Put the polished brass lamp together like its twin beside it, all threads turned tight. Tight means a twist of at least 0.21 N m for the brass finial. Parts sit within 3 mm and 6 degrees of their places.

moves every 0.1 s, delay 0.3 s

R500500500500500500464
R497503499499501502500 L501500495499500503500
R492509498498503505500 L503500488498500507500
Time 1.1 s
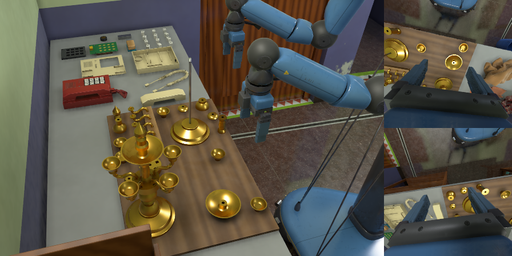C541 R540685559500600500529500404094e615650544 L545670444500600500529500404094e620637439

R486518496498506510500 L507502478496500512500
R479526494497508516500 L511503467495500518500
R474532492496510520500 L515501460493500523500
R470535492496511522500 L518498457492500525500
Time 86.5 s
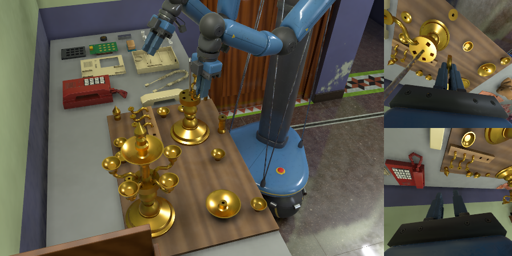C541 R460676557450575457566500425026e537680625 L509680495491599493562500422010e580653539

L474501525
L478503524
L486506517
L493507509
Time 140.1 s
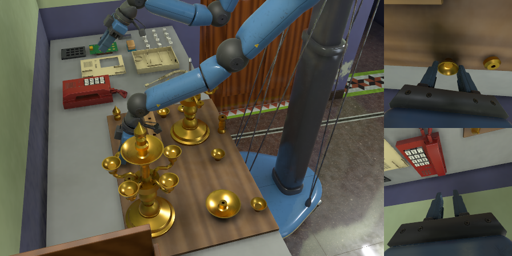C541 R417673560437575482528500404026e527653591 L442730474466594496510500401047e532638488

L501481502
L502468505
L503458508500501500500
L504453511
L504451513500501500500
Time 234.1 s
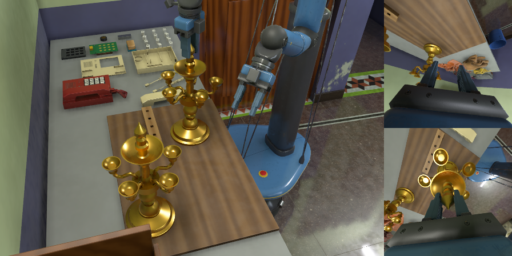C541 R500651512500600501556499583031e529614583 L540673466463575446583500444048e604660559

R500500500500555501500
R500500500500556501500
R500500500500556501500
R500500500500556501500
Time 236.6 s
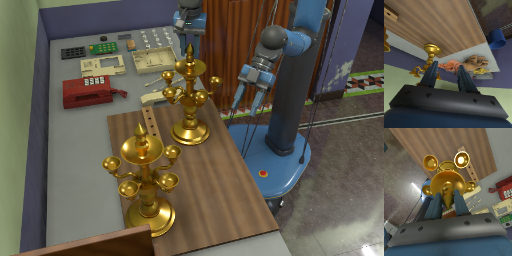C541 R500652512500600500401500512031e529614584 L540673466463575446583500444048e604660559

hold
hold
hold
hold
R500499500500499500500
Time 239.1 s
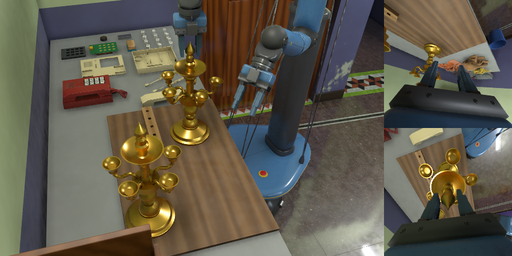C541 R501652512501600501596499528042e529614584 L540673466463575446583500444048e604660559

R500499500499441499500
R500499500499441500500
R500500501500441500500
R500500500500442500500
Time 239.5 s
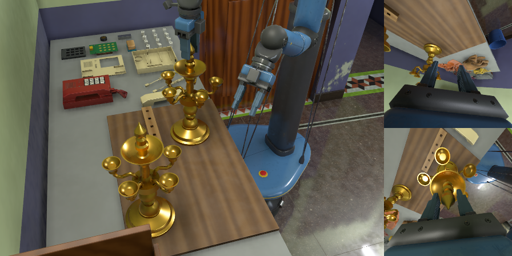C541 R500652512501600501540499592042e529614583 L540673466463575446583500444048e604660559

R500499500500442499500
R500499500500443499460
R500500500499461500500
R500500500499484500500
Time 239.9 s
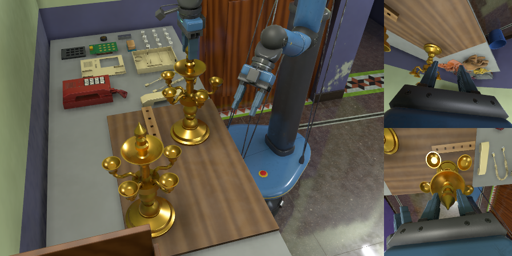C541 R500652512500600501454499589042e529614583 L540673466463575446583500444048e604660559

R501500501500497500500
hold
hold
R500499501500502500500
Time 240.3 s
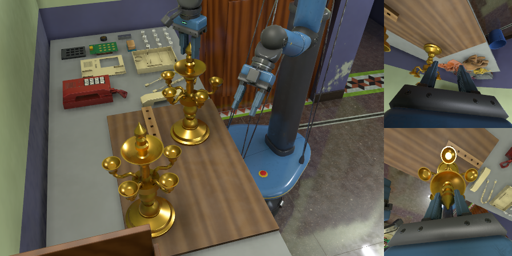C541 R500652512500600500419500559031e529614584 L540673466463575446583500444048e604660559

R500499501500520500500
R500500501501543500500
R500500501501555500500
R500500501501558501500
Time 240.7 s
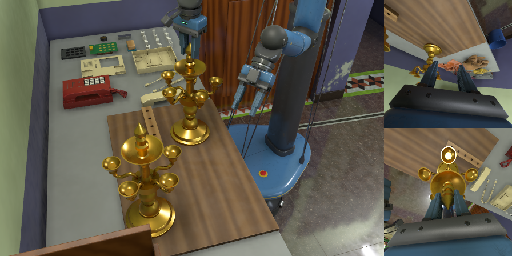C541 R500652512500600500422500563031e529614584 L540673466463575446583500444048e604660559

R500500501501559501500
R500500501501559501500
R500500500501559501500
R500500500501559500500
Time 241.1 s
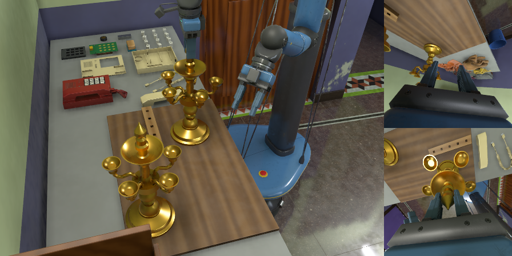C541 R500652512501600500493500600031e529614584 L540673466463575446583500444048e604660559

R500500500501559500500
R500500500501559500500
R500500500500559500500
R500500500500558500500
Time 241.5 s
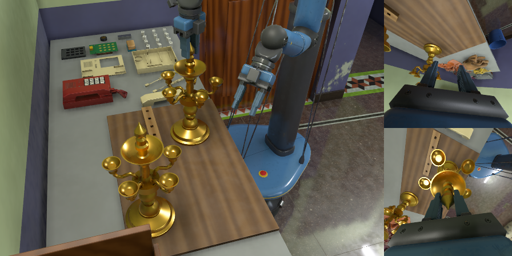C541 R500652512500600500565500576031e529614584 L540673466463575446583500444048e604660559

R500500500500558500500
R500500500500559500500
R500500500500559500500
R499500500501559500500
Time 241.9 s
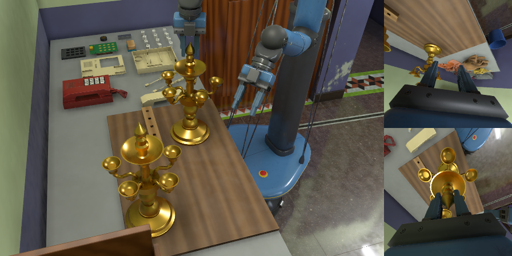C541 R501652512500600500599500487031e529614584 L540673466463575446583500444048e604660559

R499500500501559501500
R499500500500558501500
R499500500501558501500
R499500500501559501500
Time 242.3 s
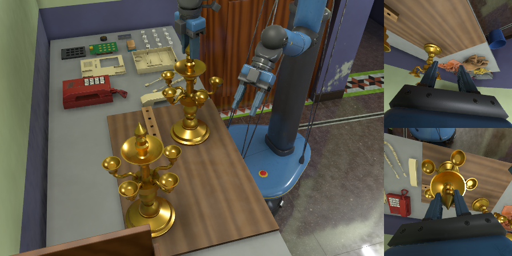C541 R501652512501600500552500415031e529614584 L540673466463575446583500444048e604660559

R499500501501559501500
R499500501501559500500
R499500501501559500500
R499500501501559500500
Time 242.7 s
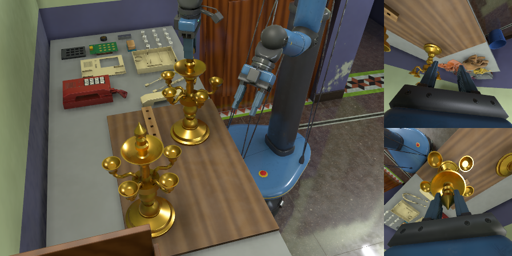C541 R501652512500600500467500405031e529614584 L540673466463575446583500444048e604660559

R500500501501558500500
R500500501501557500500
R500500501501539500500
R500500501500515500500
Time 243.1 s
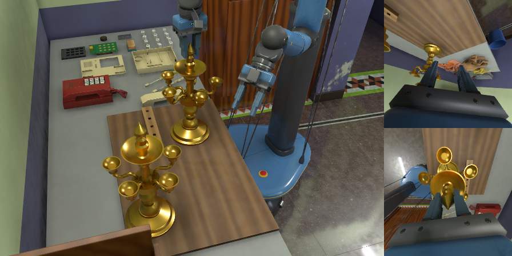C541 R501652512500600500406500466031e529614584 L540673466463575446583500444048e604660559

R500500501500503500500
hold
R500500501500500500511
hold
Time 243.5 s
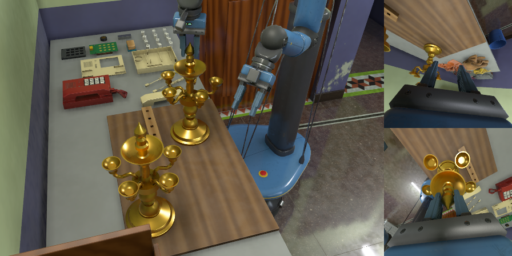C541 R500652512500600500401500511031e529614584 L540673466463575446583500444048e604660559

hold
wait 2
R500499500
R500499500500498500500
R500499500500480500500
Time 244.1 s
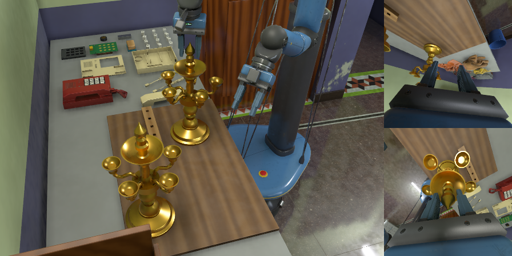C541 R500652512500600500401500511042e529614584 L540673466463575446583500444048e604660559

R500500500500457500500
R500500500500445500500
R500499500500442499500
R500499500500441499500
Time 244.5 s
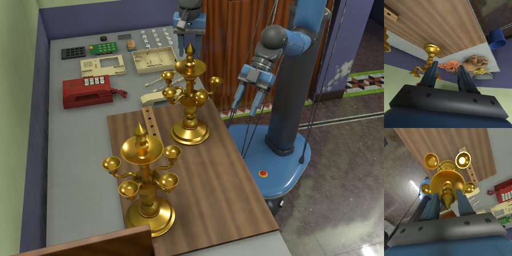C541 R500652512500600500400500499042e529614584 L540673466463575446583500444048e604660559

R500500500500441500500
R501500500499442500500
R501499500500441499500
R500500501500441499500
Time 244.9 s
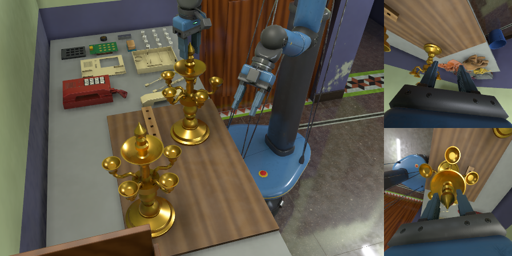C541 R500652512500600501436501423042e529614583 L540673466463575446583500444048e604660559

R500500500500442499500
R500500500500442500500
R500499500500441500500
R500500501500441499500
